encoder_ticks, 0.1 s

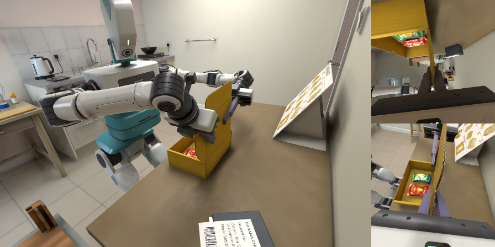R joints 102 28 -92 53 -46 85 -69, 586 -99 150, -6 64 -77, 99 10 0, 17. L joints 76 39 -66 79 -48 57 121, 569 22 160, 10 -94 -34, 99 10 0, 10. Torso joints 218. Camera 849 -502 451, -59 67 -45, 78 63 -7
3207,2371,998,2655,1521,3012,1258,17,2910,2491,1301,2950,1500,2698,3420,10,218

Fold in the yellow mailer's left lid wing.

3207,2372,999,2654,1522,3013,1256,25,2909,2493,1301,2953,1499,2696,3421,0,218
